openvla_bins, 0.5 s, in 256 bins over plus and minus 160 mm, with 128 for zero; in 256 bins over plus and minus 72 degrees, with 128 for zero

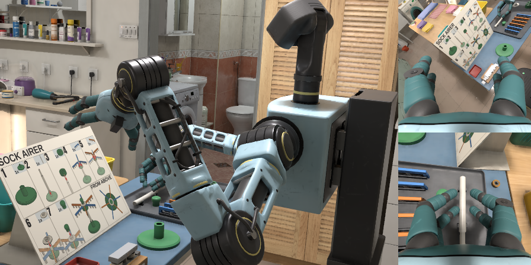R -167 170 1685, -44 79 -42, -88 -31 36, 21, tips 19 -20 130, 19 17 129, -19 17 129, -19 -18 129. L -191 -9 1020, -45 37 81, 89 31 35, 112, tips 19 66 131, 19 -66 131, -19 -66 131, -19 66 131. Base. Camera 614, 5 -97 -22

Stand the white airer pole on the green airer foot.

128 143 131 128 128 128 66 128 128 128 128 128 128 128 128 128 128 128 128 128 128 128 128 128 128 255 128 128 128 128 128 128 128 128 128 128 128 128 128 128 128
